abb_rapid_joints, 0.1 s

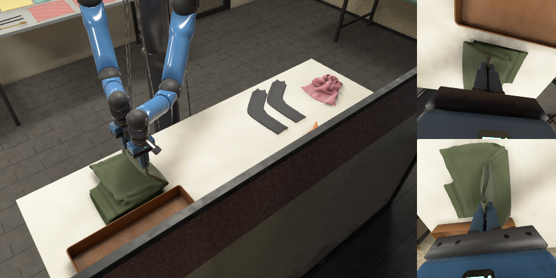R joints -32 33 80 -2 -114 -19, 542 61 219, 2 -3 -100, -77 64 -3, 9. L joints -5 34 78 1 -111 -125, 628 166 217, 2 -2 -100, 77 -64 3, 7. Torso joints 767. Base. Camera 1494 604 1246, -71 -15 -69, -20 98 0
T_ROB_R: MoveAbsJ [-31.9,33.4,80.4,-2.2,-113.5,-19.3], vmax, fine, tool0;
T_ROB_R: g_MoveTo 8.7;
T_ROB_L: MoveAbsJ [-4.7,34.5,78.2,1.2,-111.3,-124.6], vmax, fine, tool0;
T_ROB_L: g_MoveTo 7.3;
Set_torso [767.0];
Set_base [0.0,0.0,0.0];

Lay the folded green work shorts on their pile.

T_ROB_R: MoveAbsJ [-32.2,33.4,80.3,-2.4,-113.6,-19.1], vmax, fine, tool0;
T_ROB_R: g_MoveTo 4.7;
T_ROB_L: MoveAbsJ [-4.5,34.4,78.5,1.0,-111.3,-124.8], vmax, fine, tool0;
T_ROB_L: g_MoveTo 5.2;
Set_base [17.4,-14.0,0.0];
